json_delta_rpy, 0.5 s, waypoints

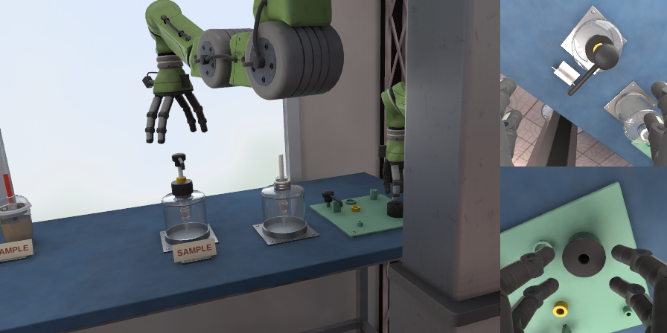R 456 -250 64, 0 0 -100, -94 35 0, 55, tips 19 -35 147, 18 35 147, -18 35 147, -18 -35 147. L 520 318 286, 0 0 -100, 65 -76 0, 126, tips 18 74 147, 18 -74 147, -18 -74 147, -18 74 147. Base. Camera -458 411 424, 94 -25 -24, -28 -96 -7

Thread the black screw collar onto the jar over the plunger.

{"right": {"position": {"x": -0.4, "y": 1.3, "z": -36.8}, "rotation": {"roll": 0.0, "pitch": 0.1, "yaw": 0.0}, "grip": 0.44, "thumb": {"thumb_x": 0.0, "thumb_y": -0.6, "thumb_z": 0.0}, "index": {"index_x": 0.0, "index_y": 0.1, "index_z": 0.0}, "middle": {"middle_x": 0.0, "middle_y": 0.0, "middle_z": 0.1}, "ring": {"ring_x": 0.0, "ring_y": 0.2, "ring_z": 0.1}}, "left": {"position": {"x": 0.1, "y": 0.1, "z": 0.0}}, "base": {"forward": 0.1, "left": 0.0, "turn_left": 0.0}}
